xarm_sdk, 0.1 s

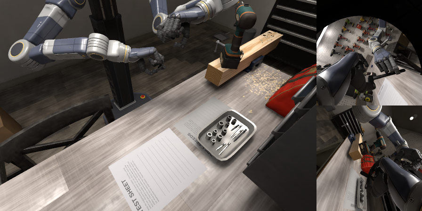R 512 -82 187, 58 33 -75, 2 91 41, 0, tips 17 37 106, 19 58 108, 6 44 64, -10 42 57, -22 42 52. L 541 -66 301, 15 -58 -80, 51 74 -44, 17, tips 16 -24 106, 17 -70 107, 6 -43 74, -10 -40 66, -21 -39 60. Camera 917 -413 573, -52 42 -75, 62 78 0
right.set_servo_cartesian([511.9, -82.0, 186.9, 151.2, 31.2, 162.8])
right.set_gripper_position(0)
right.move_thumb(17.0, 36.8, 105.6)
right.move_index(18.7, 57.6, 107.6)
right.move_middle(6.3, 44.4, 64.3)
right.move_ring(-10.2, 42.3, 57.3)
right.move_little(-22.1, 41.6, 52.2)
left.set_servo_cartesian([540.8, -66.3, 301.3, -151.0, 24.1, 158.1])
left.set_gripper_position(152)
left.move_thumb(16.5, -24.3, 106.3)
left.move_index(17.1, -69.5, 107.4)
left.move_middle(6.1, -43.4, 74.4)
left.move_ring(-10.1, -39.7, 66.2)
left.move_little(-21.0, -39.2, 59.7)

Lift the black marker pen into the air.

right.set_servo_cartesian([496.4, -69.8, 200.6, 150.9, 36.0, 170.5])
right.move_thumb(20.1, 56.7, 92.5)
right.move_index(23.3, 38.0, 93.1)
right.move_middle(6.3, 44.9, 63.8)
right.move_ring(-10.2, 42.8, 56.4)
right.move_little(-21.8, 41.6, 52.1)
left.set_servo_cartesian([542.2, -73.0, 298.1, -151.2, 26.1, 153.0])
left.move_thumb(16.5, -24.2, 106.3)
left.move_index(17.0, -69.2, 107.6)
left.move_middle(6.1, -43.5, 73.9)
left.move_little(-21.4, -39.2, 60.2)
